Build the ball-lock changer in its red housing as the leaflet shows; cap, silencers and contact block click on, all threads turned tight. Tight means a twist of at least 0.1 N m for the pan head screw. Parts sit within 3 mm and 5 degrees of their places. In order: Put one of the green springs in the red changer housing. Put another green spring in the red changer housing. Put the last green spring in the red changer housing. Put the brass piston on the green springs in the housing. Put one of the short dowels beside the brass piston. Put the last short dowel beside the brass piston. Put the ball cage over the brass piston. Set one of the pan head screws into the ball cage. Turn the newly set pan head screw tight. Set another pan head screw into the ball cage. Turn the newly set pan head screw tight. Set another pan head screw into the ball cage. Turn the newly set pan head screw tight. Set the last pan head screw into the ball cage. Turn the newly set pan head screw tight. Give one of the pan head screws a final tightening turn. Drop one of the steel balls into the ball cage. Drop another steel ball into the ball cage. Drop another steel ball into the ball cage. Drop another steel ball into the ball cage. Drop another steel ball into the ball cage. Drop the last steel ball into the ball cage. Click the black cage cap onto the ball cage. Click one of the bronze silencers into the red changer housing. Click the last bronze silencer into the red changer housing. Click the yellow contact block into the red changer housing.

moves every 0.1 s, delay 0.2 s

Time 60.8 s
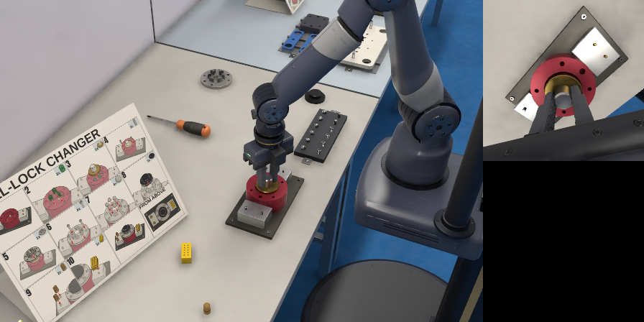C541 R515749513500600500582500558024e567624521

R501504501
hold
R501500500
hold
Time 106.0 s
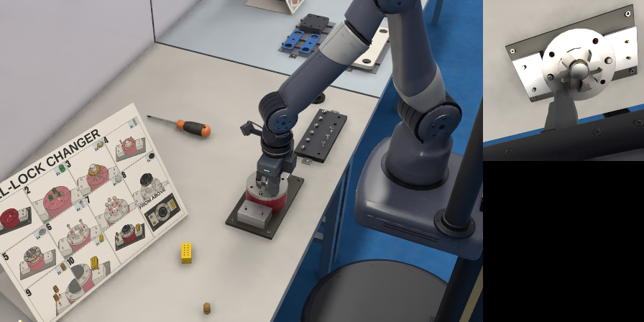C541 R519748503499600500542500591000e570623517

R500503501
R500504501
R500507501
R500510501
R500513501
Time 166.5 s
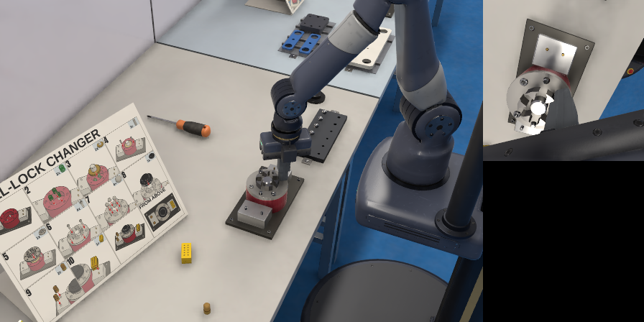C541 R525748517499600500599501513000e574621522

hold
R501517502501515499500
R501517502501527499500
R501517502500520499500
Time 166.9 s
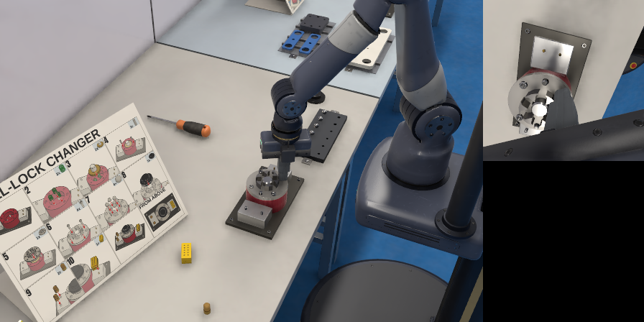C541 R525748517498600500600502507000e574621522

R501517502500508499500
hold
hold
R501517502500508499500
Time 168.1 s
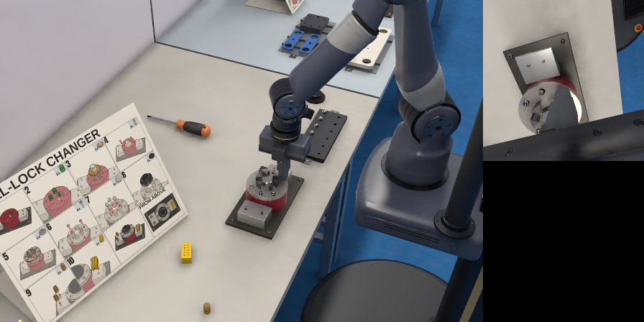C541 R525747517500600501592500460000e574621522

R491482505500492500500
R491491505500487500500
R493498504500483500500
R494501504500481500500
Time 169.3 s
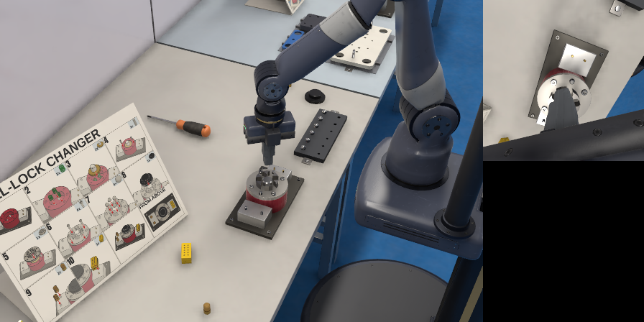C541 R515740521499600501597501524000e575621524

R491516505500490500500
R494516504500495500500
R498513502
R501507501
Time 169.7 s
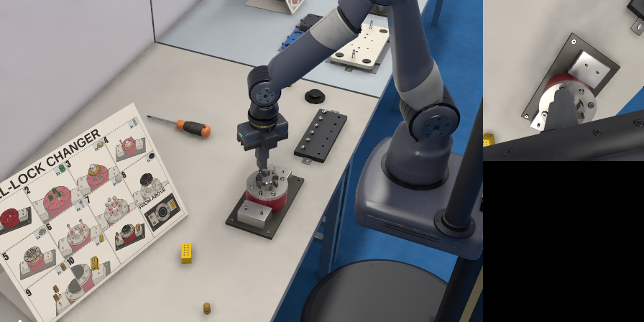C541 R512745523499600501591500542000e569623525

hold
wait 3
R501501500
R501502500
R501502500
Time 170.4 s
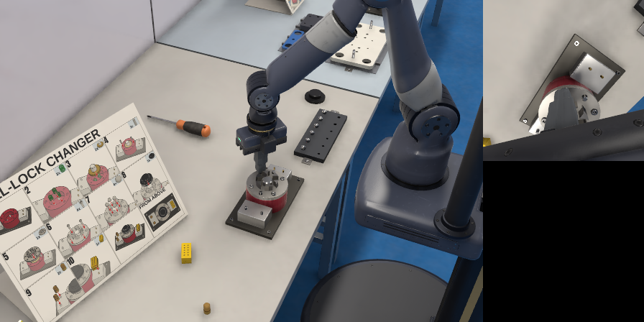C541 R511748523499600501590500543000e566624525

R501502501
R501503501
R501505501
R501508501
R501510501
R501514501
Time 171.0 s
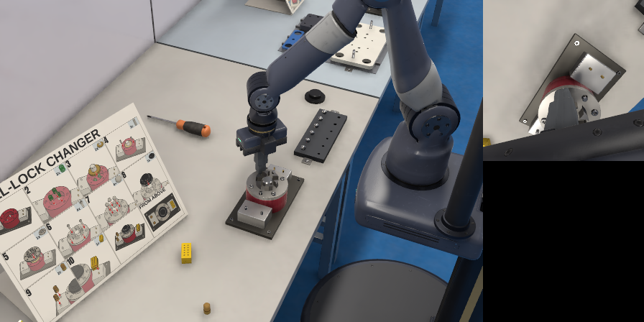C541 R511748523499600501590501543000e566624525

R501516501500503500500
R501517501500520500500
R501517501500537499500
R501517501500545499500
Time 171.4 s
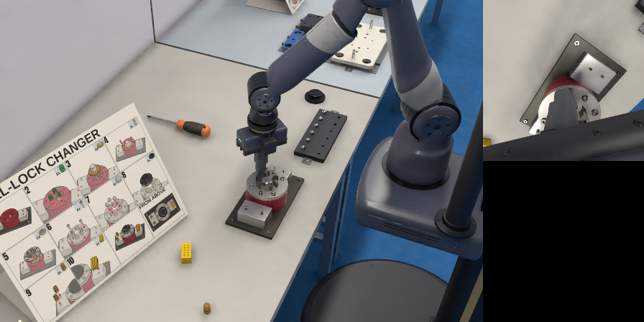C541 R511748523498600500591501541000e565624525

R500517501500547499500
R500517501500547499500
R500517501501544499500
R500517500501529500500
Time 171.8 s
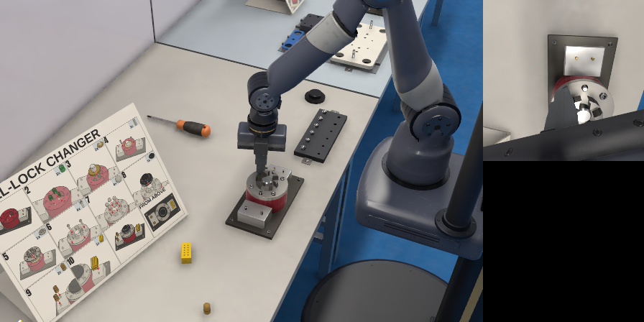C541 R512748523499600500598501482000e565625525

hold
hold
hold
R500508501
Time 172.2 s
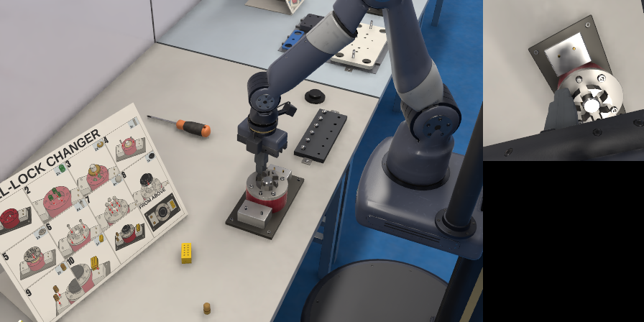C541 R512748523499600501582501443000e565625525

R500499501
R500487501
R501477502500500500527
R510478511
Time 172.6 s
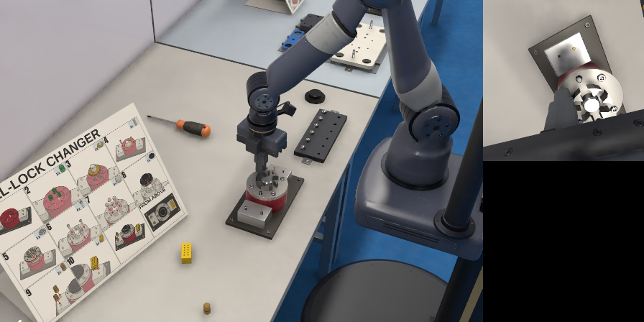C541 R512747523500600501582501443000e566625525

R518486521500497500500
R519495524500491500500
R518503522500486500500
R520508525500484500500
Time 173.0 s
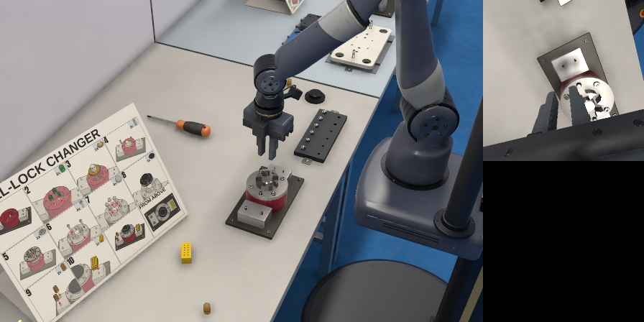C541 R516740529499600501584501446024e574621527

R524511530500483500500
R528513533500483500500
R528514534500483500500
R525513530500483500500
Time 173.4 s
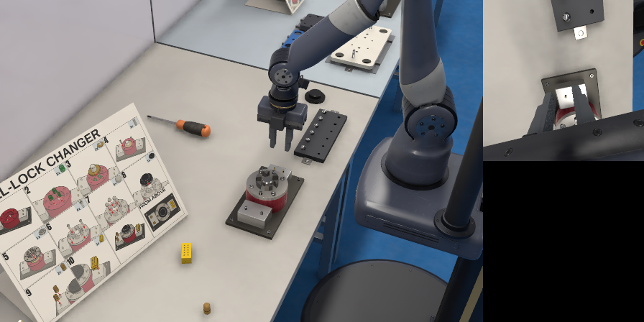C541 R526743541499600501595501469027e578619531

R521512526500483500500
R519513524500486500500
R518515522500489500500
R515516517
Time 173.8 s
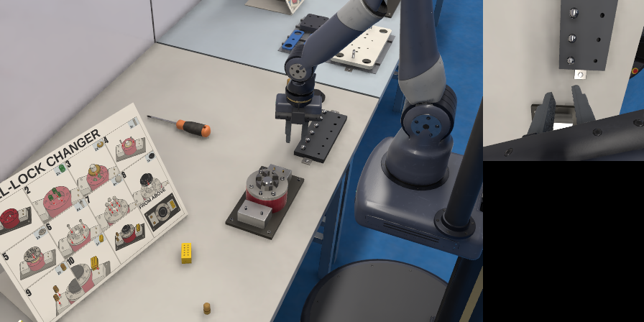C541 R536749553499600500600501493027e579619536

R511515512
R505510506
hold
R501500500
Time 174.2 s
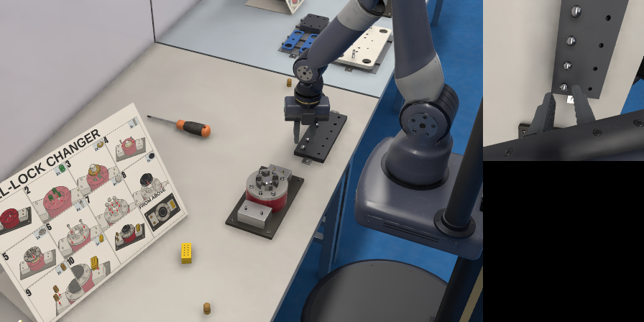C541 R541756560499600500600501500027e576621542

hold
R501501500
R500510500
R500519500
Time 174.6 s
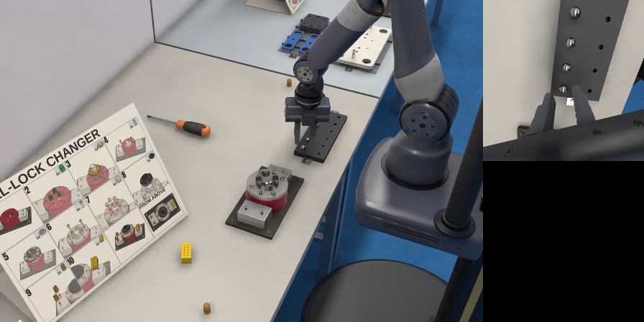C541 R542756560499600500600501500027e576622543

R500514501
R501504501
R501500500
R501500500500500500483
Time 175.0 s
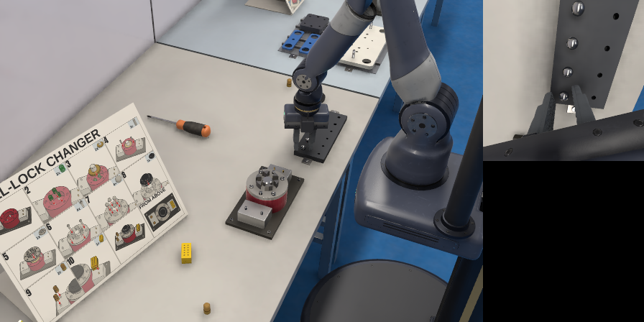C541 R541761560499600500600501500027e570625545

hold
hold
hold
R500500500500500500496
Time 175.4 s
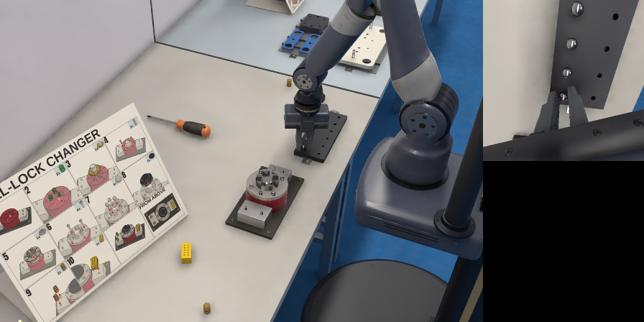C541 R542761560499600500600501500013e570625546

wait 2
R500489500
R499479498
R494474488
R488474476500499500500
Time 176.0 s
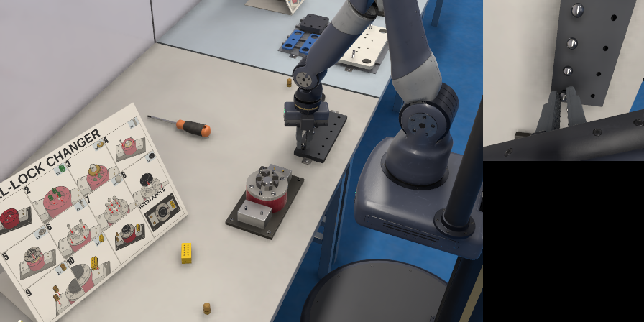C541 R541758560499600500600501500012e572624545

R482478465500493500500
R478484460500489500500
R476488458500489500500
R476490456499490500500
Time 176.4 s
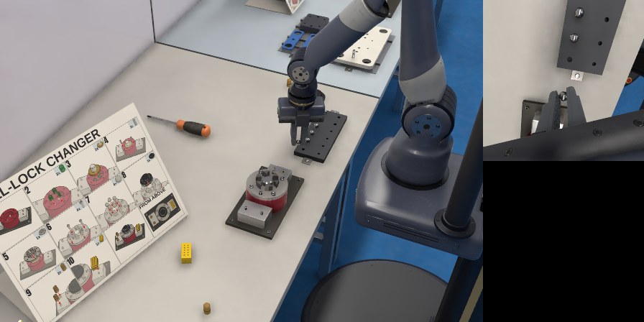C541 R535748548499600501600501507012e580619536

R476491456499491500500
R476491456499491500500
R476492457499489500500
R476494458499487500500
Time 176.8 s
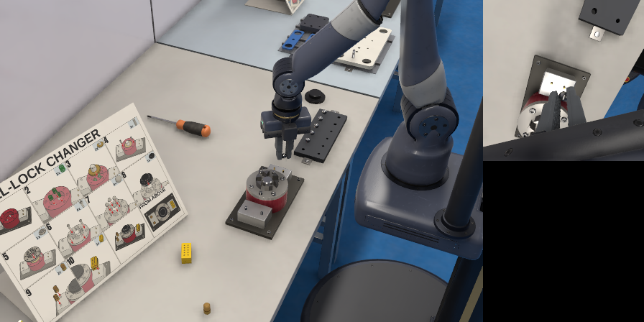C541 R525744529499600501598500521012e578619528

R479501462499491500500
R483508468
R490510481
R497508495
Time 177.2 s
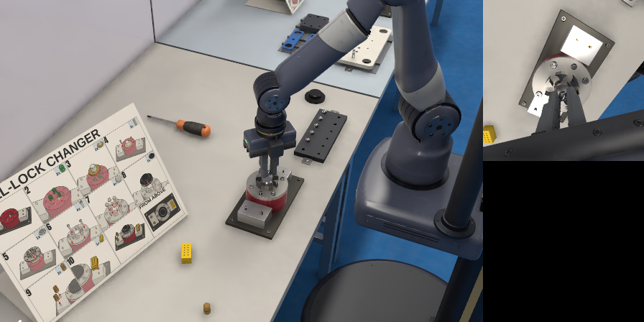C541 R515743512500600501594500534012e573621521

R500504501
hold
hold
R501500501500500500510
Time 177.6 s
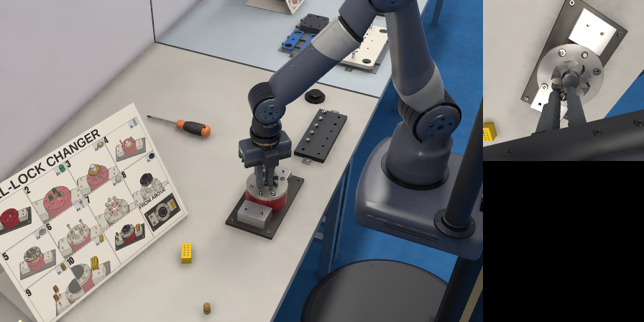C541 R513745509499600500594501534012e568624519

R501500501500500500506
hold
hold
R500498501
R500494501
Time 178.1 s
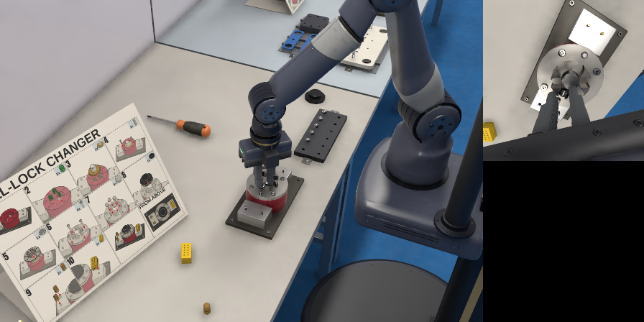C541 R513745509499600500594501534018e568624519

R505489508500499500509
R513486522
R519490534500496500500
R522499541500490500500
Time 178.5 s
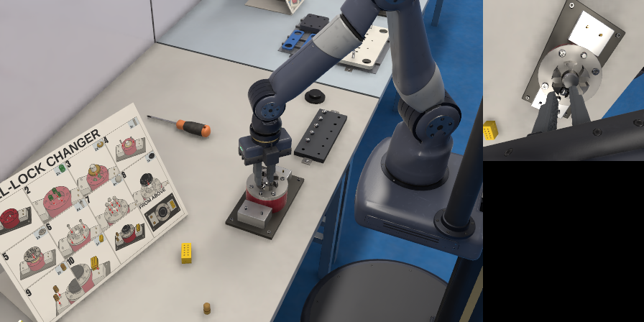C541 R514743510499600500594500535024e570623520

R524506544500487500500
R525509545500488500500
R526510546500490500500
R526510547501490500500
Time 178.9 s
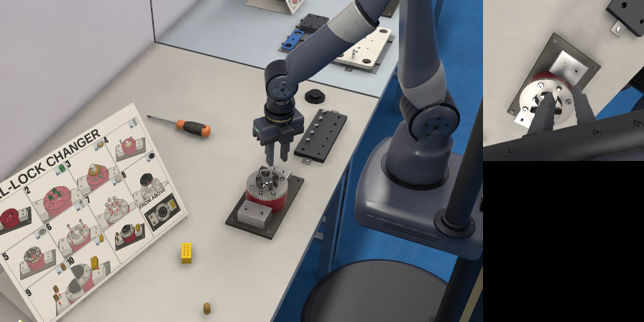C541 R523742526499600500589501546027e578619526

R526511547501490500500
R525511546501490500500
R525512546501489500500
R524514544501489500500
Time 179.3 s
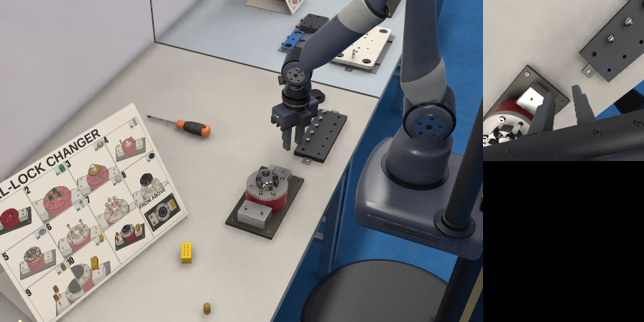C541 R534746546499600500581501559027e581619534

R519516536501492499500
R513517525501496499500
R507513514
hold
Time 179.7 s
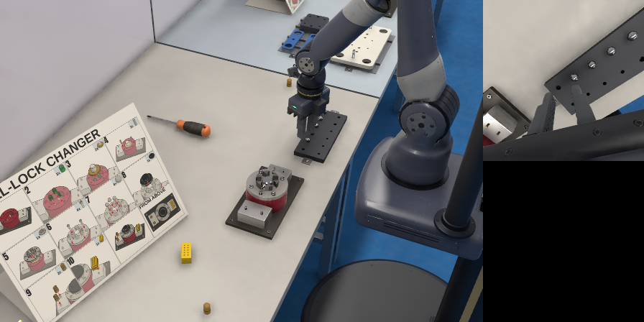C541 R544752564499600500571501570027e579620543

R501501501
hold
hold
R500510500
